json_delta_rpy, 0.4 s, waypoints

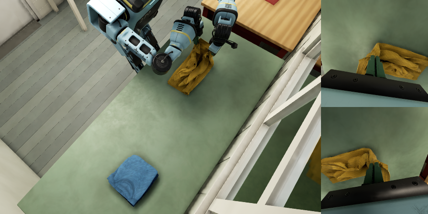R 389 70 126, 20 8 -98, 1 100 9, 3. L 519 63 125, -6 9 -99, -1 -100 -9, 2. Base. Camera 749 -706 1180, -24 28 -93, 80 60 -3

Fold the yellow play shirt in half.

{"right": {"position": {"x": 0.1, "y": -1.8, "z": -0.2}, "rotation": {"roll": 0.2, "pitch": 0.0, "yaw": 0.0}}, "left": {"position": {"x": 0.0, "y": -1.8, "z": 0.0}, "rotation": {"roll": 0.2, "pitch": 0.0, "yaw": 0.0}, "grip": 0.00}, "base": {"forward": 0.0, "left": -39.4, "turn_left": 0.0}}
